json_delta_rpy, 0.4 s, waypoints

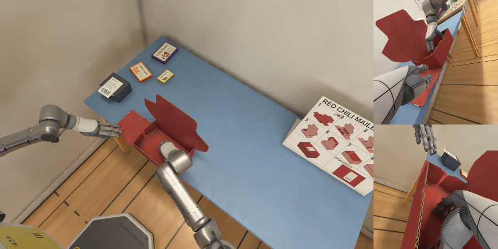R 594 -1 819, 0 -3 -100, 38 92 -3, 74, tips 11 6 134, 25 97 135, 6 96 135, -11 97 131. L 464 314 852, 6 -6 -100, -66 74 -8, 40, tips 30 -104 101, 28 -155 105, 5 -165 110, -19 -156 105. Base. Camera 367 -247 1828, 38 25 -89, 61 -80 3

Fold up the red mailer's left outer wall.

{"right": {"position": {"x": -3.2, "y": -3.7, "z": -11.8}, "rotation": {"roll": -2.0, "pitch": 1.6, "yaw": 0.0}, "grip": 0.70, "thumb": {"thumb_x": -0.2, "thumb_y": 0.1, "thumb_z": 0.0}, "index": {"index_x": 0.0, "index_y": -1.9, "index_z": 0.8}, "middle": {"middle_x": 0.8, "middle_y": -0.7, "middle_z": 2.8}, "ring": {"ring_x": 0.0, "ring_y": 0.1, "ring_z": 0.0}}, "left": {"position": {"x": -50.0, "y": -11.9, "z": -46.0}, "rotation": {"roll": -3.8, "pitch": -3.1, "yaw": 13.6}, "grip": 0.39, "thumb": {"thumb_x": 0.2, "thumb_y": 0.1, "thumb_z": 0.1}, "middle": {"middle_x": 0.0, "middle_y": -0.1, "middle_z": -0.1}}}
